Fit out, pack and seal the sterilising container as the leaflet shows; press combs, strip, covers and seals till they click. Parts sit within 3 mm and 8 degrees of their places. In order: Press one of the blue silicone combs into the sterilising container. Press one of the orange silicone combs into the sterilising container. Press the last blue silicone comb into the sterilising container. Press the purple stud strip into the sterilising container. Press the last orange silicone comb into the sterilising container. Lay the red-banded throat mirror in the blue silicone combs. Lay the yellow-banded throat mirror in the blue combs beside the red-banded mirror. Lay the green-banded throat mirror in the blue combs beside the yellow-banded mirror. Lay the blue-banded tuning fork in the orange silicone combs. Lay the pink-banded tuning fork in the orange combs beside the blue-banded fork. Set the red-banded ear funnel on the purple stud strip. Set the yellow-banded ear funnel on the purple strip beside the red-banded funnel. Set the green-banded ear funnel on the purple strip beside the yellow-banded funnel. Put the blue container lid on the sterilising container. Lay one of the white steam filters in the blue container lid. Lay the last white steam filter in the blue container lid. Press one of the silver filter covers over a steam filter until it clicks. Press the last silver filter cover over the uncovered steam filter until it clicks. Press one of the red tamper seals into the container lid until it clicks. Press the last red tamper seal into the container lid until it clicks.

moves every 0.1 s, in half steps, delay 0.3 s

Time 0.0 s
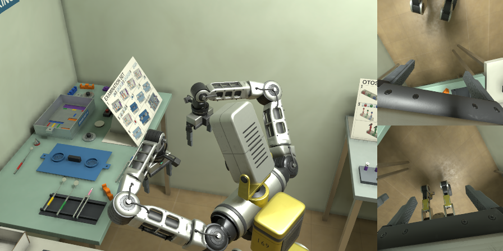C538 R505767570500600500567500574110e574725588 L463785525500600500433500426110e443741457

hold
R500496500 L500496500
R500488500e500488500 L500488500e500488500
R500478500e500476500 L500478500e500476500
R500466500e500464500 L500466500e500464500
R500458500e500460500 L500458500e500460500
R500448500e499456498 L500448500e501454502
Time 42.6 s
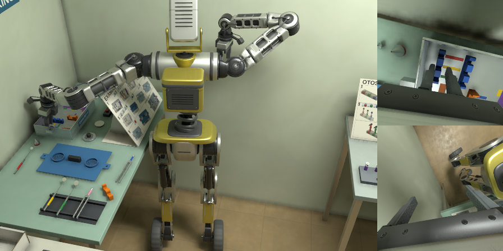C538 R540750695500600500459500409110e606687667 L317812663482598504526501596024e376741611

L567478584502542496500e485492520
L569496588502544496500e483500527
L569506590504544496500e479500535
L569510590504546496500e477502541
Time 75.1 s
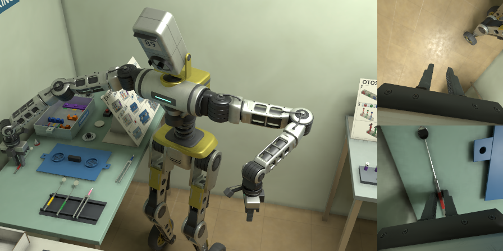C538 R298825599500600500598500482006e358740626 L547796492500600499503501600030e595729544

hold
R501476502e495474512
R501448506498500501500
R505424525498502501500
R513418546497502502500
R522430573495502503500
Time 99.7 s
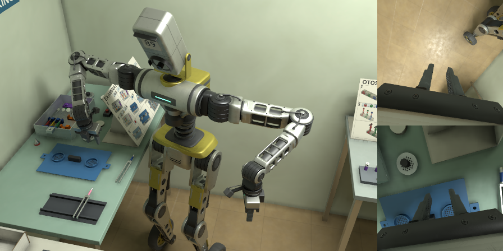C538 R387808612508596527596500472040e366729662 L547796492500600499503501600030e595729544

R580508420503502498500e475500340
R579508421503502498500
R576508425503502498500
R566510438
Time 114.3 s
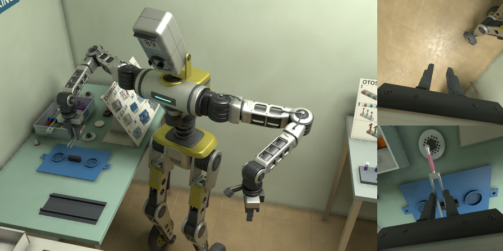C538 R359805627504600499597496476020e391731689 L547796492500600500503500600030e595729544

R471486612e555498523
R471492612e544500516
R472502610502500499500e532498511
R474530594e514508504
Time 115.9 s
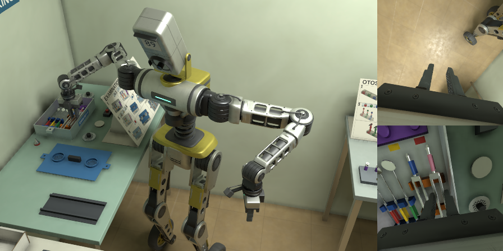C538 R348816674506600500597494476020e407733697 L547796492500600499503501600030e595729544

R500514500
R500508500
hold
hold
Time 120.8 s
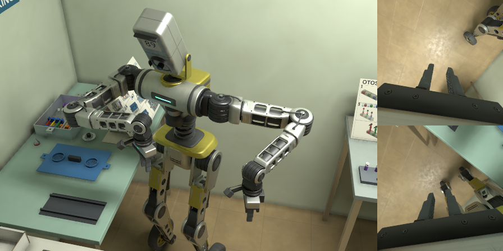C538 R452778538500600500445500584026e386732567 L547796492500600499503501600030e595729544

B500500498
B499500491
B499500481
B498500471
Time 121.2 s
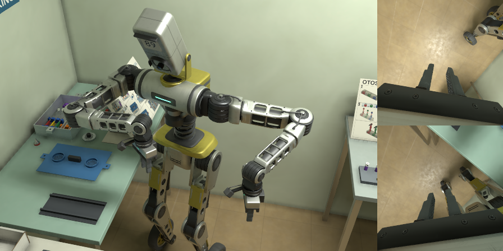C538 R452778538500600500445500584026e386732567 L546796492500600499503501600030e595729544

L497500499 B497500462
R498500501 B497500453
B496500445
B496500437
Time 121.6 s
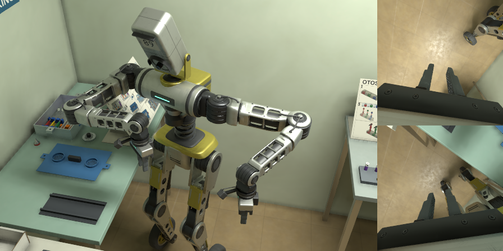C538 R447778541500600500452500588026e384732575 L538796488500600500511500599030e590729536

B495500431
L499500499 B495501426
B495501423
B495501420
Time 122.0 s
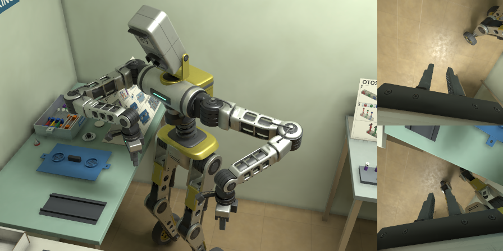C538 R437778551500600500469500595026e381732596 L516796482500600500528500596030e577729519

B494500418
R499500502 B494500417
B494500418
B495501420
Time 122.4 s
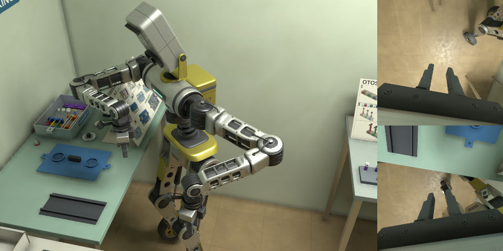C538 R427778565500600500492500600026e382732622 L488797479500600500550500587030e555729501

L500500500 B495501424
B495500429
B495500434
B496500441
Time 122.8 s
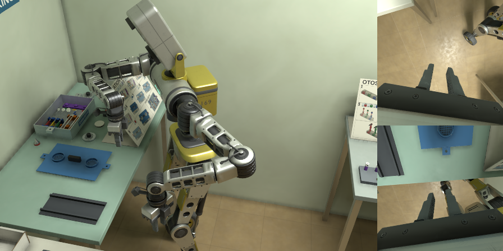C538 R420778582500600500515500599026e390732647 L459796484500600500569500572030e530729489

B497500448
R500500498 B497500457
L502500500 B498500466
B498500476
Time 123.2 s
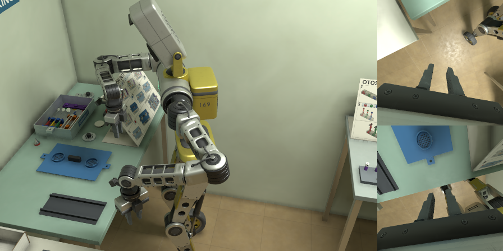C538 R418778595500600500533500594026e400732665 L439796492500600500581500559030e509729484

L502500498 B499500485
R500500498 L502500498 B499500493
B500500495
B501500489
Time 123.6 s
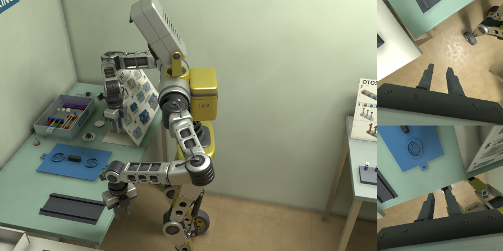C538 R417778601500600500540500592026e406732672 L431796496500600500585500552030e501729484

B501500480
R498500502 L498500502 B501500471
B501500464
L498500500 B501500457
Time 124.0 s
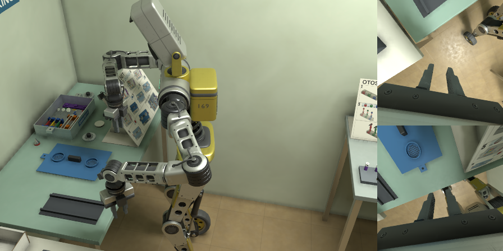C538 R417778603500600500543500590026e408732674 L427796498500600500587500550030e497729483

L498500500 B502500451
B502500444
B502500438
L498500502 B502500433
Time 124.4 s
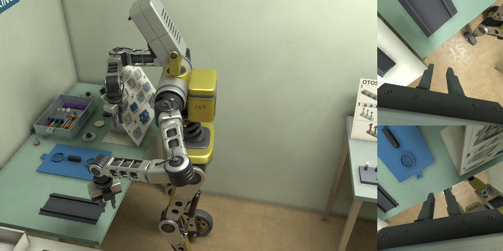C538 R416778613500600500554500584026e415732684 L413796507500600500592500539030e480729484

B503500429
B503500424
R501500502 B503500421
B503500418
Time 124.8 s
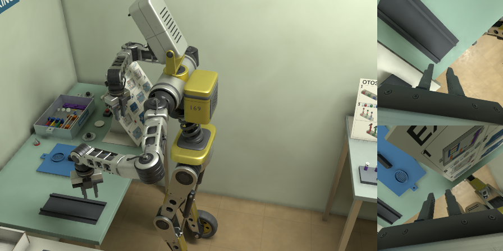C538 R417778627500600500569500572026e430732698 L393796525500600500598500520030e454729489

B503499416
B503499415
B503500415
B503500415
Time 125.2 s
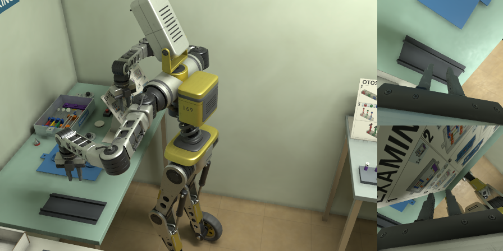C538 R422778645500600500584500554026e452732711 L374797551500600500600500496030e425729502

B503500416
B502500417
B502500420
B503499423
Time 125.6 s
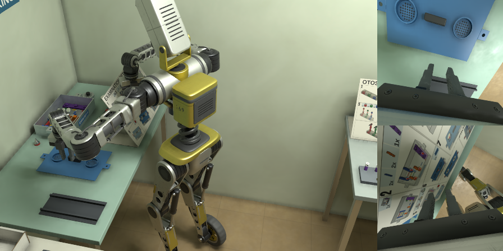C538 R431778662500600500595500531026e477732718 L362797583500600500596500471030e399729522

B503500427
B502500431
B502500437
B502500442
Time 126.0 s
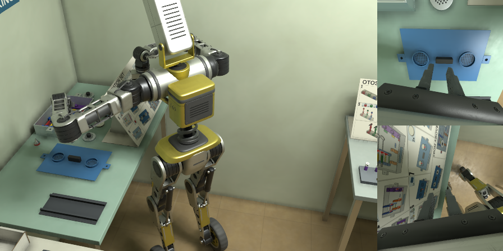C538 R444778675500600500600500508026e501732719 L358796614500600500587500450030e380729546

B502500448
R498500499 B502500455
L499500497 B501500462
B501500469
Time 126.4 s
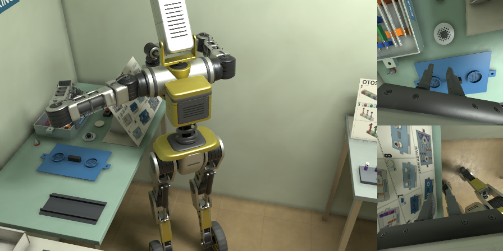C538 R455778682500600500600500491026e519732716 L360796637500600500577500436030e369729567

B501500477
L501500498 B501500485
R498500499 B500500493
hold
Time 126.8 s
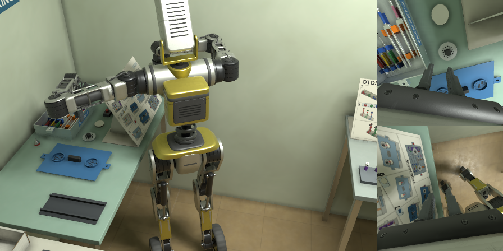C538 R461778686500600500598500481026e528732713 L362796650500600500570500429030e365729579

hold
hold
hold
L485498496502490501500
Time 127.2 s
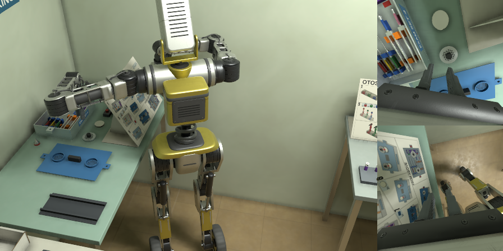C538 R462778686500600500598500480026e529732712 L363797651500600500569501428030e365729580

L468498489505478503516
L448506484509464504500
L433514478512452503500
L424518476514446504500e517506475
L420518475515444504500e516510477
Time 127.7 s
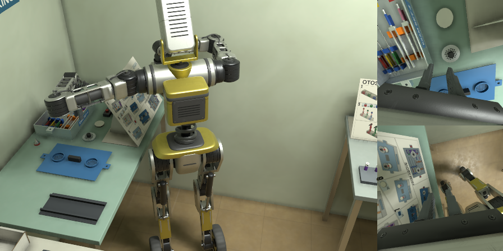C538 R462778686500600500598500480026e529732712 L358796650498600503576503436030e367729577

L419520477516444502500e513512483
L419520477516446500500e509512488
L419520477519446499500e509512488
L420518475519446499500e506510493
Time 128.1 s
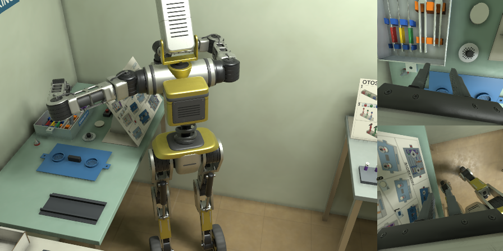C538 R462778686500600500598500480026e529732712 L342800645493599511595510471046e370730572

L420518475519444497500e502512499
L422520475520446495500e499518504
L425524478518450494500
L433526480516456496500
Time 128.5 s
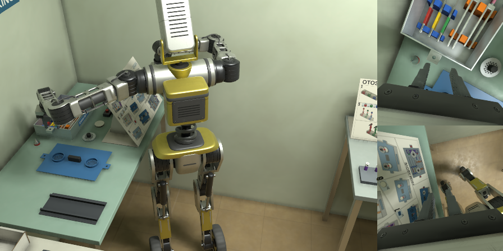C538 R462778686500600500598500480026e529732712 L325804640488597521599510512046e371733571

L452528485513468497500
L473528491509482498500
L488518497
L496506499500498500500
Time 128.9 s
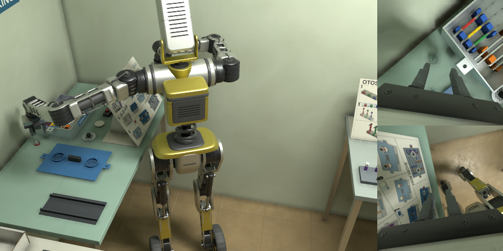C538 R462778686500600500598500480026e529732712 L310810635483595528589502546046e369735574

hold
L502500501
L501502502
L499516504
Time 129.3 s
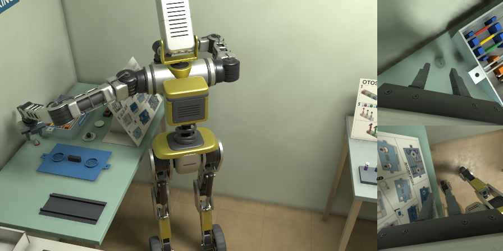C538 R462778686500600500598500480026e529732712 L307813634483594529586500551046e369736575

L497530510
L495544513e488512524
L495546513
L493538511
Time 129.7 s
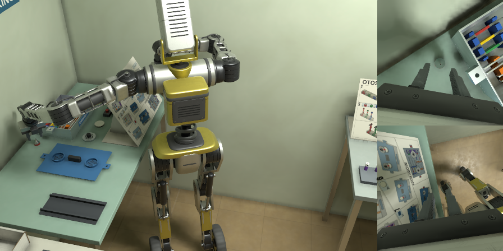C538 R462778686500600500598500480026e529732712 L307815635483594529586500551046e368736576

L494526507
L497514503
hold
hold
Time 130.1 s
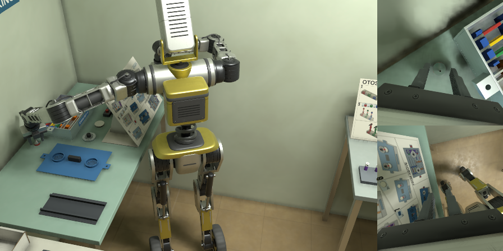C538 R462778686500600500598500480026e529732712 L306823638483594529586500551046e365738582

L500500500500500500480
L500500500
hold
hold
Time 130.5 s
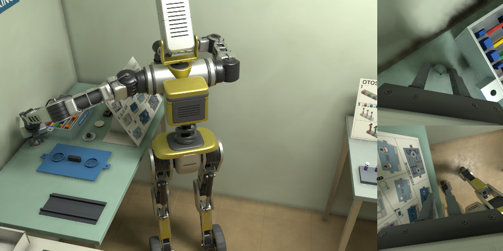C538 R462778686500600500598500480026e529732712 L306825638482594529586500551046e365738582

hold
hold
L502478501
L503452503500502500500
L511430515500504500500
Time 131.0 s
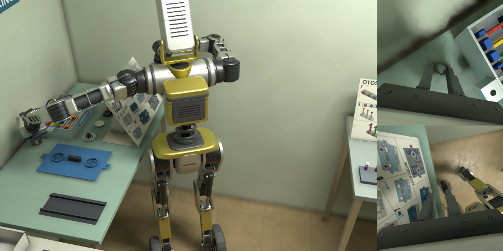C538 R462778686500600500598500480026e529732712 L306825638483594529586500551029e365738582

L520420532500506500500e509492482
L535430555498510499500
L547450572498516499500
L556476585498520499500
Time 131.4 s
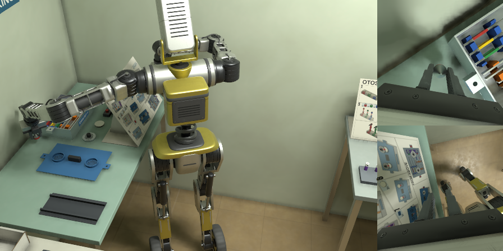C538 R462778686500600500598500480026e529732712 L308811641483594530587500549029e367736578

L559494592500520500500
L561506592500518500500
L561512592501518498500
L561512592501520498500
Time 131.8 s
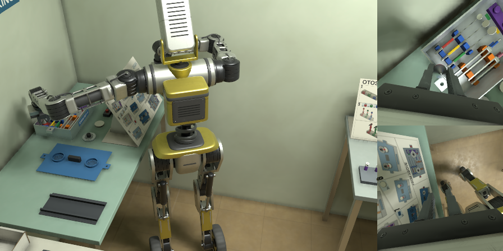C538 R462778686500600500598500480026e529732712 L319805658487594531593501537029e364733583

L561512590500520500500
L561512590500518500500
L561512590502518501500
L561512592502520501500
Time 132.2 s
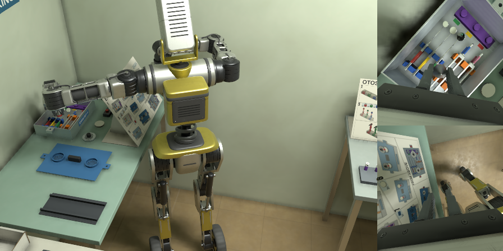C538 R462778686500600500598500480026e529732712 L332807678492594532597500524029e359730596

L559512590502520501500
L556514587501518498500
L550514577502516499500
L537518555502512501500
